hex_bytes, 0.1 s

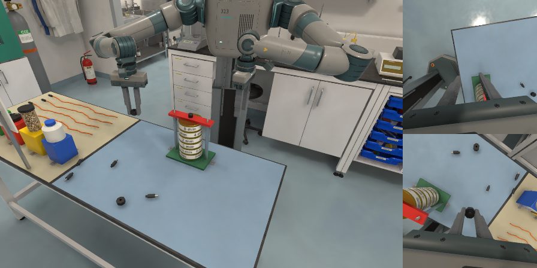R -271 476 840, -1 100 -1, -100 -1 7, 27. L 162 443 805, 1 100 0, -45 1 -89, 56. Base. Camera 712, 1 57 82, 100 -2 0

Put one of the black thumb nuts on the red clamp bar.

7D96EA7817F7800727FFF80080080080080080090E800800800
